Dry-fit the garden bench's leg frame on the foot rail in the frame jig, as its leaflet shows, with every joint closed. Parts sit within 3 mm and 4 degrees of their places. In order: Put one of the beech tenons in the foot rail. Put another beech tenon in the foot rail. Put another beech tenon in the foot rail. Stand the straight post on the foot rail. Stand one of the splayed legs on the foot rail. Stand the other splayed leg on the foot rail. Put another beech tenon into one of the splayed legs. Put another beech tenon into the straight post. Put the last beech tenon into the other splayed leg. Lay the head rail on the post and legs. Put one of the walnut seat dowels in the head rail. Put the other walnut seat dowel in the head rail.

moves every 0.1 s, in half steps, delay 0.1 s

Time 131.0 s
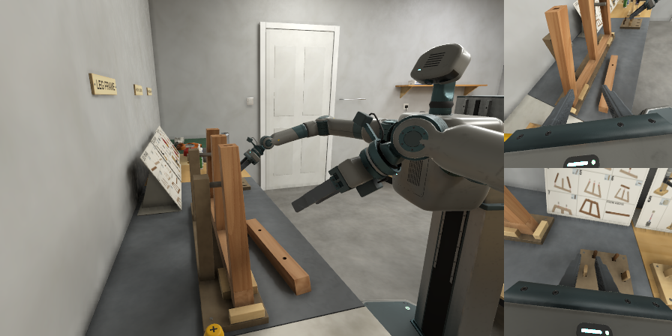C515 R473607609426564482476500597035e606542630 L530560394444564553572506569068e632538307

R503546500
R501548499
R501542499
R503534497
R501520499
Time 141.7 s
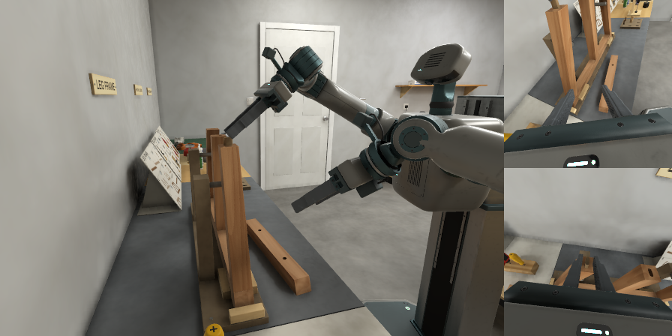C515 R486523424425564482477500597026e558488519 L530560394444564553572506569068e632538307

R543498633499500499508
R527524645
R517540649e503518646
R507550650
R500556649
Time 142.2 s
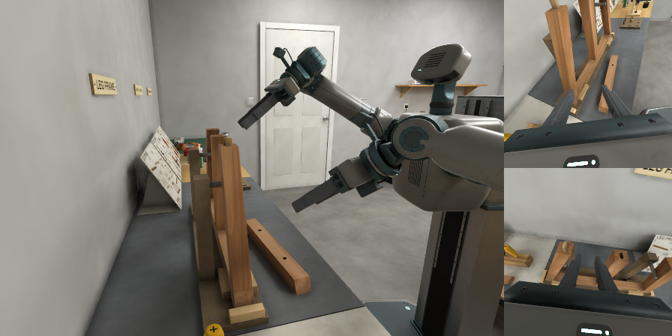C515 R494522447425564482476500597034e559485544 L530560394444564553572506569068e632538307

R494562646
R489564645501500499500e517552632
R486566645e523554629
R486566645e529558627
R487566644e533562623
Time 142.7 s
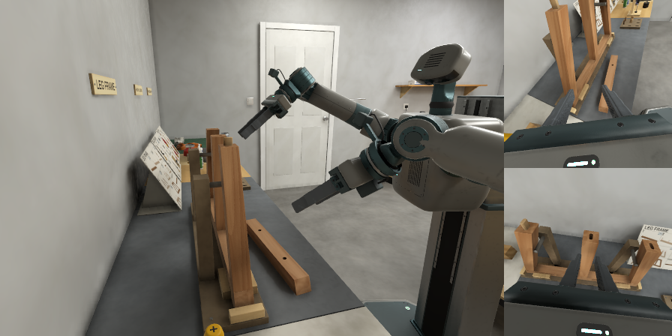C515 R492534475425564482476500597034e562493570 L530560394444564553572506569068e632538307

R486566642e539566620
R483568642e545566615
R482568641e549568610
R482570641e555568605
R480568642e559564598
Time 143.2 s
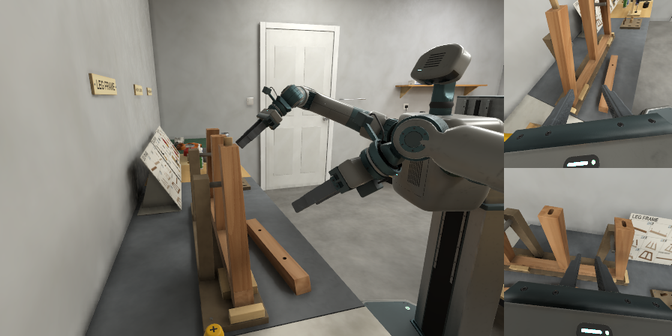C515 R488547502426564482476500597034e570505593 L530560394444564553572506569068e632538307

R482568644
R483566642
R483568642
R482568641e569558573
R480568642e572550567
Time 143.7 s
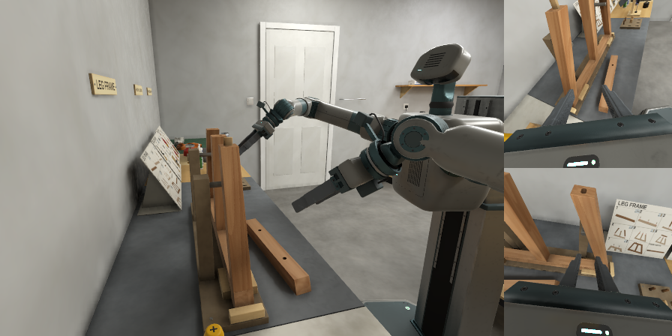C515 R484560528426564482476500597034e582518612 L530560394444564553572506569068e632538307

R480566642
R482568641
R482568641
R482568641e557540540
R480568642e550532533
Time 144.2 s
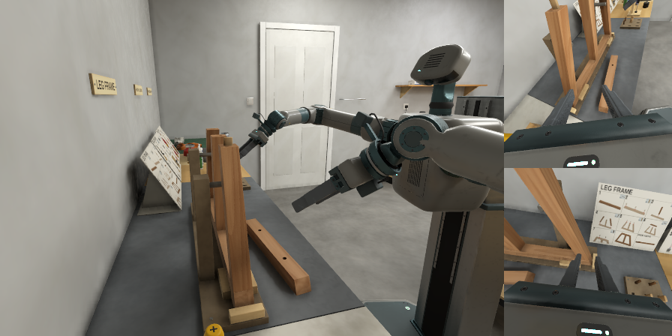C515 R480573555426565482476500597034e595528623 L530560394444564553572506569068e632538307

R480566642
R480566642
R482566641
R482568641
R480566642
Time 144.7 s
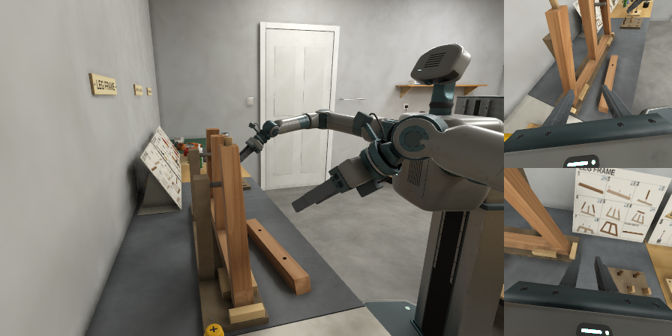C515 R476586582426565481476500597034e604534629 L530560394444564553572506569068e632538307

R480566642
R480562637
R482560630e492530497
R485554616
R487546600
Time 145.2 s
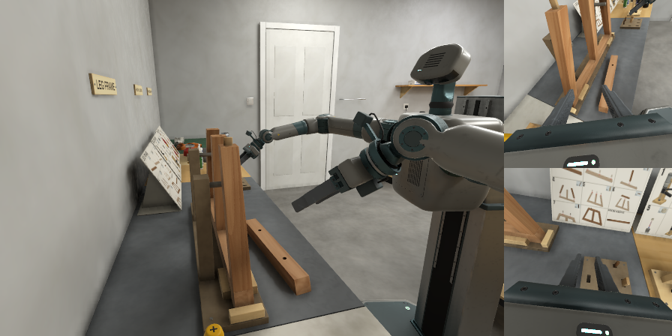C515 R472599608426565481476501597034e605540630 L530560394444564553572506569068e632538307

R489536582
R492528562
R496516542
hold
R501502510
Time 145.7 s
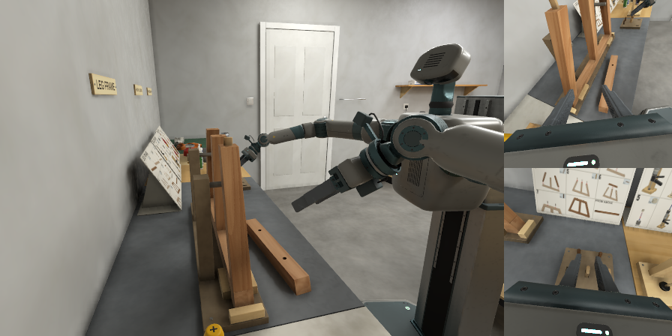C515 R470607623426564481476501597034e603546629 L530560394444564553572506569068e632538307

hold
hold
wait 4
R502496496
hold
hold
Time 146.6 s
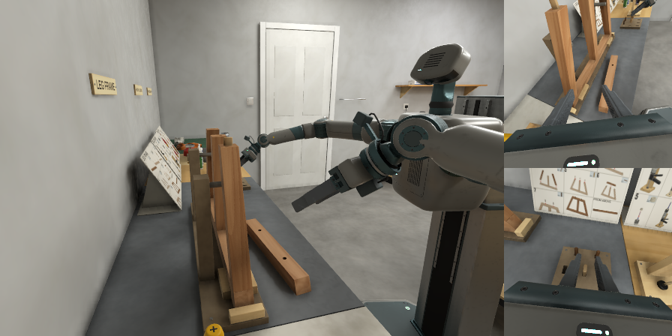C515 R469608624426564482476500597034e603546629 L530560394444564553572506569068e632538307

hold
hold
R503514497
R503532497500500500488
R503546497
R503548497
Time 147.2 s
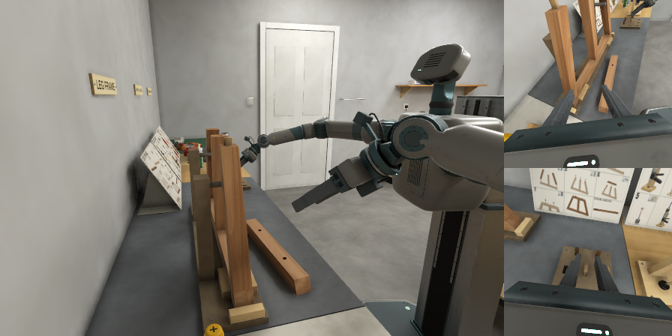C515 R470609624426564482476500597034e603547628 L530560394444564553572506569068e632538307

R503540497
R503534497
hold
hold
R503502500
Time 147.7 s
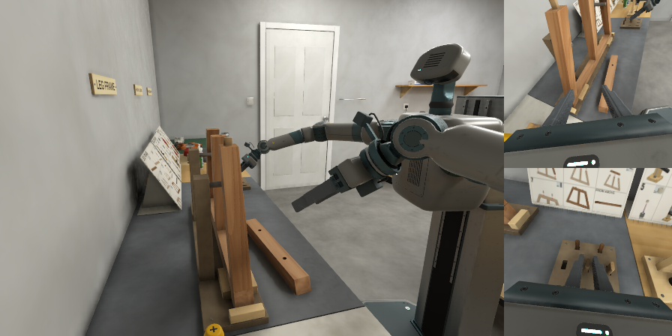C515 R470617624426565482476500597022e602550628 L530560394444564553572506569068e632538307

R503498500500500500478
R503498500
hold
hold
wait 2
R502468496
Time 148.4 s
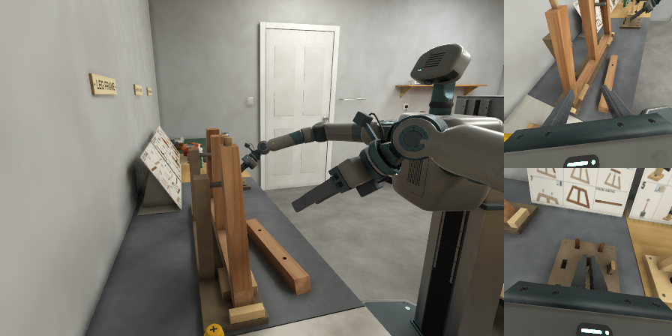C515 R470618624426565482476500597009e602551628 L530560394444564553572506569068e632538307

R503436489
R505402468
R510388441
R515390411e517436509 Le496500501
R517398390e514440506
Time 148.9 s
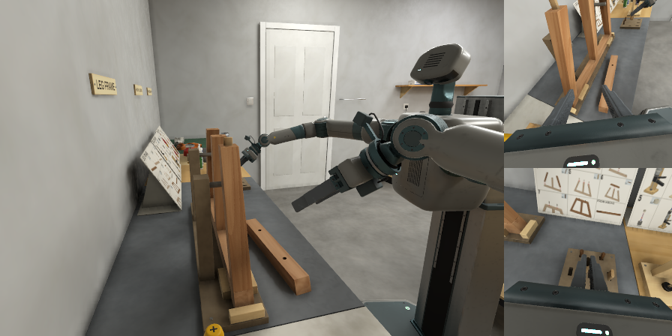C515 R470604619426564482476500597009e604545629 L530560394444564553572506569068e632538307

R519404375e504446502
R522408369e501452499
R522410366
R522412366
R521410365
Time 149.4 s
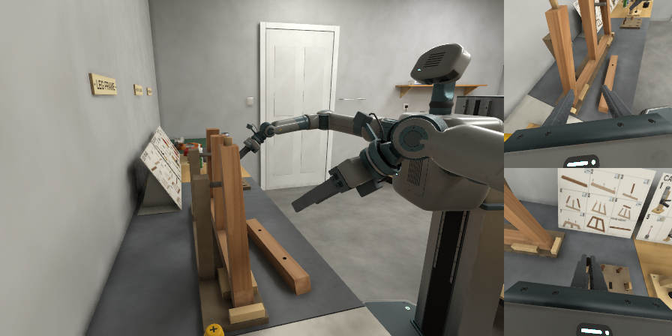C515 R474587595426565482477500597009e606534630 L530560394444564553572506569068e632538307

R520410366
R521410368e465460478
R521412368e461454473
R522410366e456448468
R522412366e450446462
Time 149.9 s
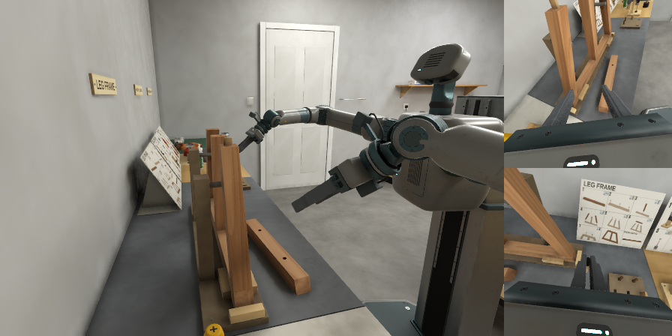C515 R477570570426565482477500597009e601527627 L530560394444564553572506569068e632538307

R522412366e445446456
R521412368e442444450
R521412368e442438444
R521412368e441434437
R521410368e441432432
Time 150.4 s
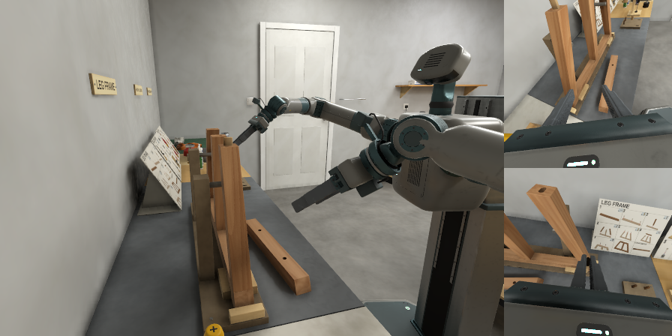C515 R481554545426565482477500597009e592517619 L530560394444564553572506569068e632538307

R522410366e441430426
R522412366e443428419
R521412368e446428413
R515412367e446428405
R507412367e448430398
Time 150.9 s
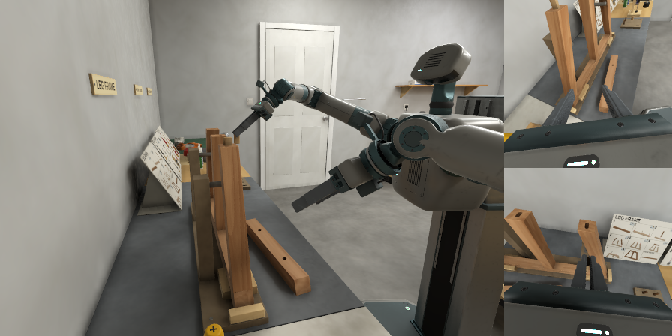C515 R484537519426565482476500597009e581503605 L530560394444564553572506569068e632538307

R491414368e447432388
R476420369e447440380
R466424373500500503500e449448375
R458432380e453458377
R454446395e458472386
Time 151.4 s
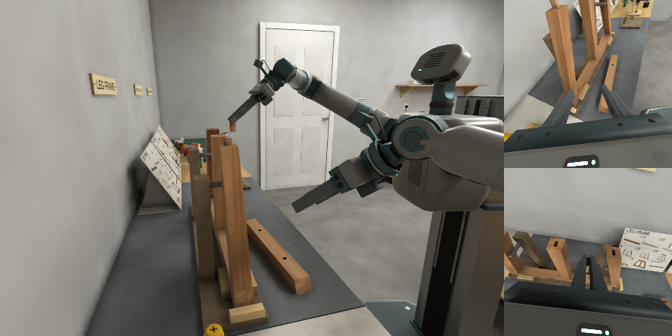C515 R481522494426565482476500597009e571490583 L530560394444564553572506569068e632538307

R449460414e462484398
R448478436
R453490453
R468496472
hold
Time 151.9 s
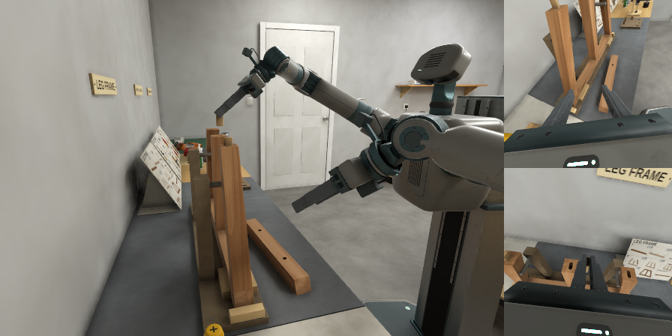C515 R471516479426565482477500597009e564486565 L530560394444564553572506569068e632538307

hold
hold
hold
hold
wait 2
R503498503
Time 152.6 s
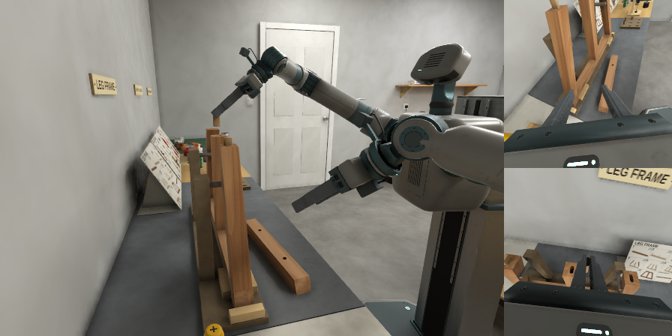C515 R470516477425564482476500597009e563487563 L530560394444564553572506569068e632538307

R503498506
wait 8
R503498503
hold
R508502485
R510506464
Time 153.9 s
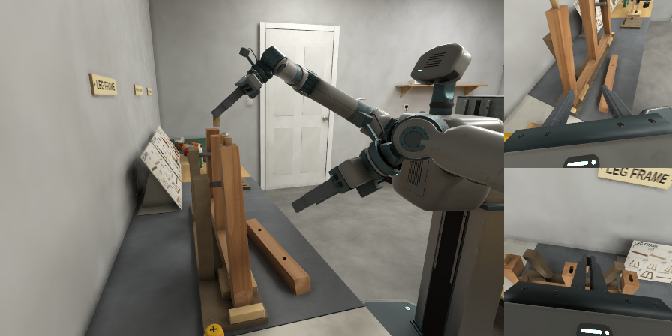C515 R470516478425564482476500597009e563487563 L530560394444564553572506569068e632538307

R513514447
R514518442
R511522456
R509524472
R506520489
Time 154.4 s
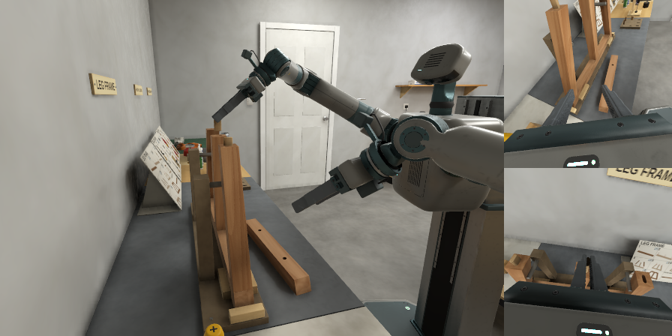C515 R471520469425564482477500597009e561487557 L530560394444564553572506569068e632538307

hold
hold
hold
hold
hold
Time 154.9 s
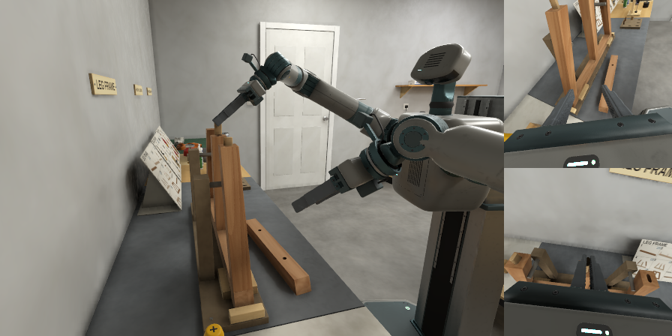C515 R472522468425564482476500597009e560488556 L530560394444564553572506569068e632538307

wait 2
R501500501
R501504501
R503510500
R503512500
R503514503
R503514503
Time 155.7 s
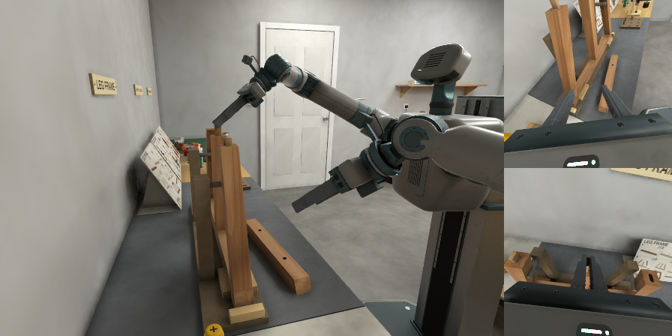C515 R472523467425564482476500597009e560489556 L530560394444564553572506569068e632538307

R503514503
R503514503
R503514503
R503514503
R503514503e497504500
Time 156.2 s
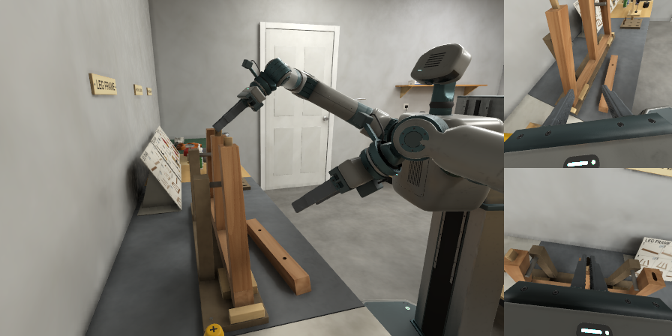C515 R472527467425564482476500597009e559490556 L530560394444564553572506569068e632538307

R503512503500500500517e499502499
hold
hold
hold
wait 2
R517472506
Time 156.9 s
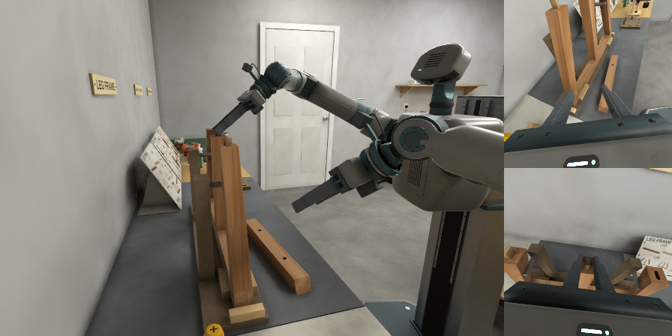C515 R472529467425564482476500597026e559490557 L530560394444564553572506569068e632538307

R535450514
R563442534
R582456560
R579492590
R565524612500500500508e540514616
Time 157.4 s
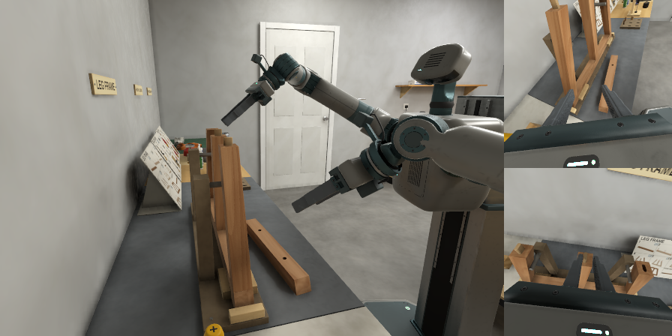C515 R480521472425564482476500597026e563486562 L530560394444564553572506569068e632538307

R539552629e537534621
R517564635e537548621
R503570637e536560617
R494572637e538566613
R492572637e541568607
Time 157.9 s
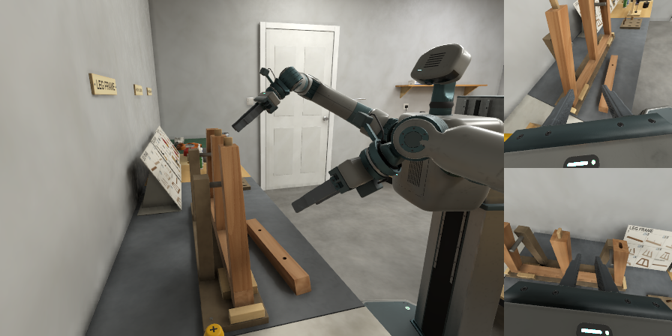C515 R486531496425563482476500597034e571492584 L530560394444564553572506569068e632538307

R490572638e545570603
R487574638e549570596
R484572638e552570591
R483572640e555570585
R484572638e557566578
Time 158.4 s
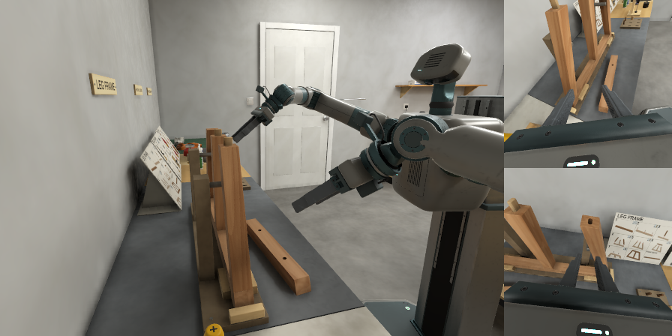C515 R483545522425564482476500597034e579505604 L530560394444564553572506569068e632538307

R484572638e557566572
R483572637e559560565
R482572638500500500500
R482572638
R483572637
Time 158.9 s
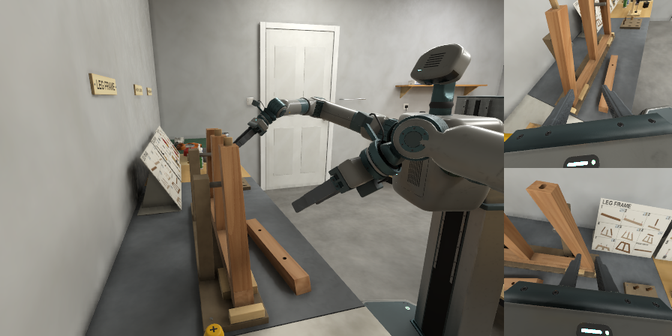C515 R479559548425564482476500597034e591517618 L530560394444564553572506569068e632538307

R483570637
R483570637e547542535
R483570637e542540530
R482570638e532534522
R482572638e529536519
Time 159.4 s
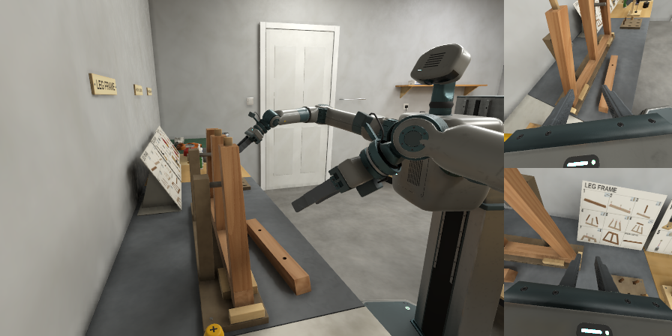C515 R475573574426564481476500597034e600526626 L530560394444564553572506569068e632538307

R482570638e518534513
R482570638e515534510
R482570638
R482570638
R482570638
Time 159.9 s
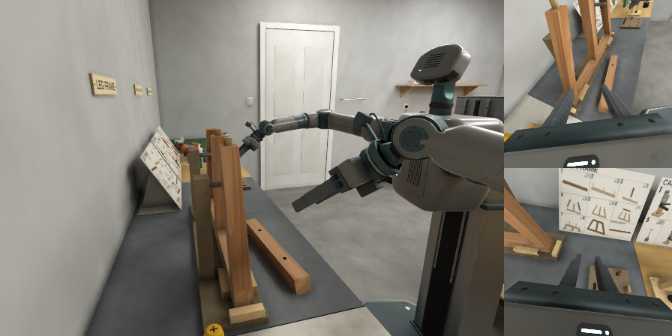C515 R471587600426564481476500597034e605533629 L530560394444564553572506569068e632538307

R482570635
R483568631
R485564624
R487556611
R487548597
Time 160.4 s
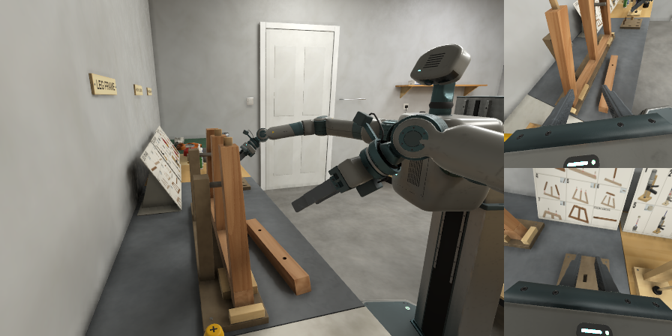C515 R468600625426564481476501597034e602542628 L530560394444564553572506569068e632538307

R491538578
R494530561
R497520538
hold
hold
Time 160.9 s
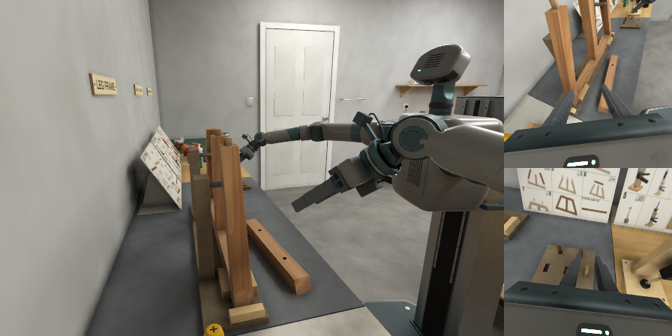C515 R466607638426564481476501597034e597550625 L530560394444564553572506569068e632538307

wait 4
R501496499
hold
R502494496
hold
hold
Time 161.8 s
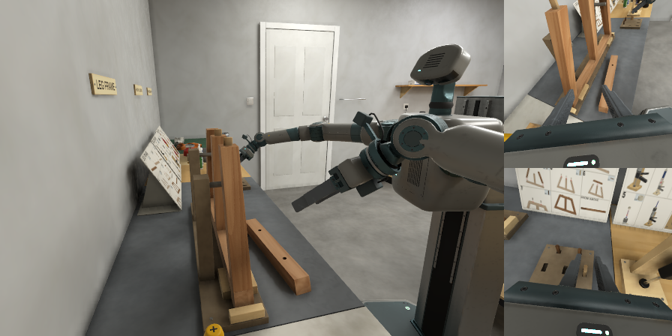C515 R466608638425564481476500597034e596550625 L530560394444564553572506569068e632538307

hold
hold
R501514499
R503532497499500499489
R503544497500500497500
R503546497
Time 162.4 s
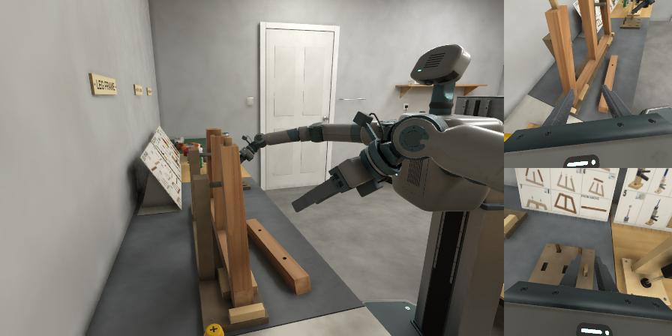C515 R466610638426564481476501597023e596551624 L530560394444564553572506569068e632538307

R504540499
R506534500
hold
R503510500
hold
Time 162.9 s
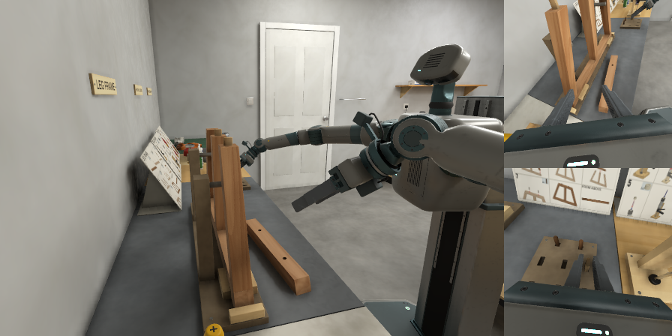C515 R466617638426565481476501597023e595555623 L530560394444564553572506569068e632538307

R501498499500500500477
hold
hold
hold
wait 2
R502468496
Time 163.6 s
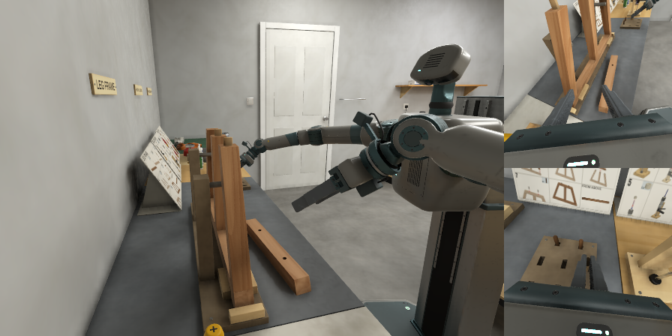C515 R466618638426565481476501597009e595555623 L530560394444564553572506569068e632538307

R502436490
R502402473e515442516
R504384449e521430519
R504382422e523426519
R503388401e521432513
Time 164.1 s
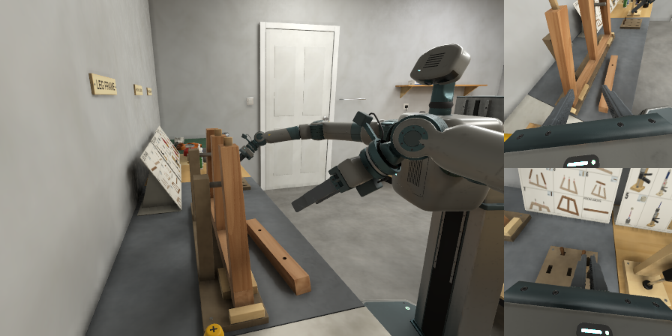C515 R466604634426565482476500597009e597548625 L530560394444564553572506569068e632538307

R503394387499498501500e517434509
R502396380e513442505
R502398377e504442499
R504398376
R504398376
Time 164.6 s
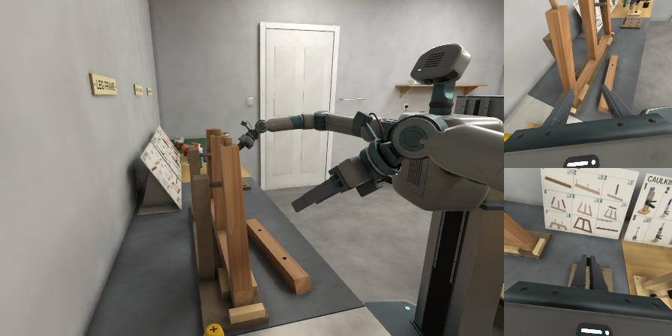C515 R466584613426564481476500597009e601535628 L530560394444564553572506569068e632538307

R502398377500500500500
R502398377
R502398377
R502398377
R502398377e466440466
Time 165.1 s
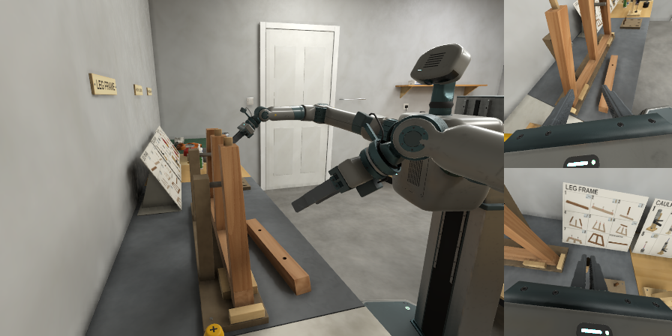C515 R466565589426565481476500597009e599525625 L530560394444564553572506569068e632538307

R502398377
R504398378
R504398378
R504398378
R502398377e455432441
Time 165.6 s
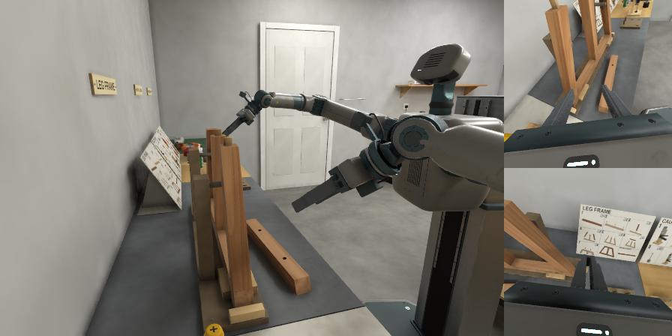C515 R466546566426564481476500597009e592514619 L530560394444564553572506569068e632538307

R504398378e455428435
R504398378e457426431
R502398380
R502404383
R496410388
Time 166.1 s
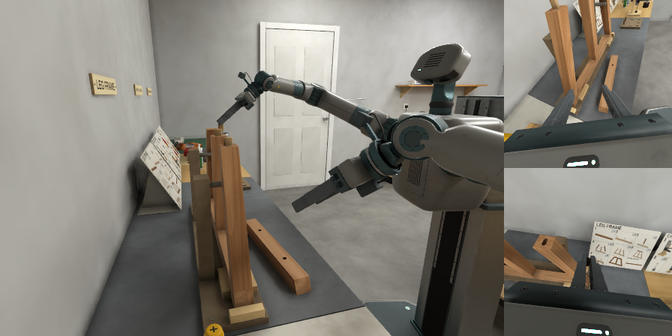C515 R466527543426565481476500597009e584501607 L530560394444564553572506569068e632538307

R486428401
R471448414
R462470434
R460486452
R471496472500502503500
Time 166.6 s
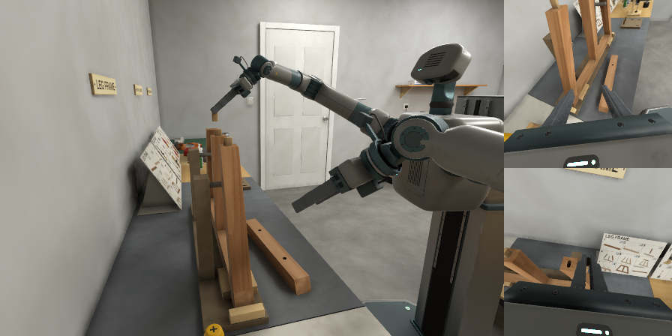C515 R461516525426565481476500597009e576492592 L530560394444564553572506569068e632538307

hold
hold
hold
hold
hold
hold
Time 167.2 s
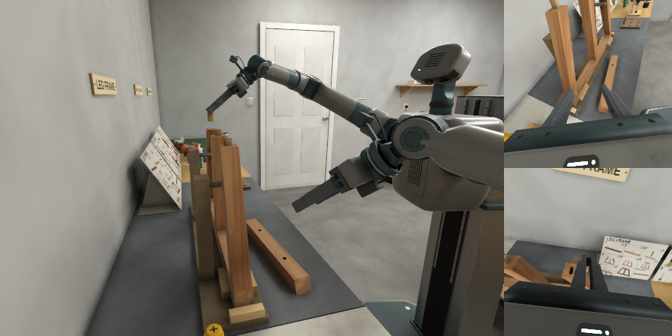C515 R458516522425564482477500597009e573491588 L530560394444564553572506569068e632538307

hold
hold
R503500506
R504500507
hold
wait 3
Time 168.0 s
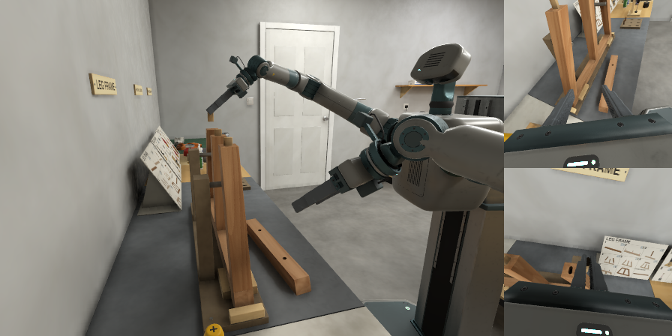C515 R459516523425564482477500597009e573492589 L530560394444564553572506569068e632538307

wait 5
R506502480e495494486
R511506459e492490477
R517512443e488488470
R517518440e487492471
R514524454
R511526473
